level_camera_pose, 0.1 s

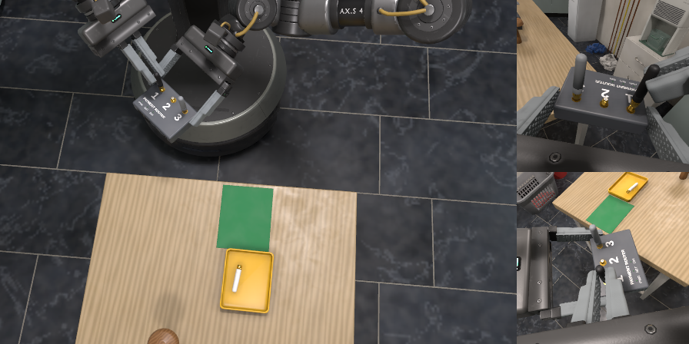R -178 723 402, 49 71 -51, -72 0 -69, 8. L -146 774 376, -65 38 -66, -71 0 71, 100. Camera 910, 0 95 30, 100 0 0
R456681350549571449428500431008 L463694344435538434429500571100

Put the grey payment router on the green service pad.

R456681350549570448428500431000 L463693344435537434429500571090
